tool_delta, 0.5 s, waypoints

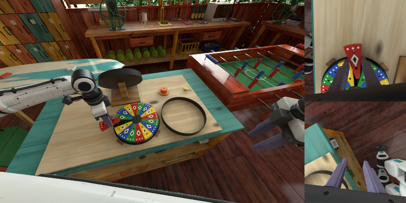R 378 375 138, 0 100 0, -38 0 -93, 45. L -224 465 270, 0 100 0, -46 0 89, 34. Base. Head 7 49. Camera 558, 0 75 66, 100 0 0

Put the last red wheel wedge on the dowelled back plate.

R500500500 L440498516500500527466 B500500500
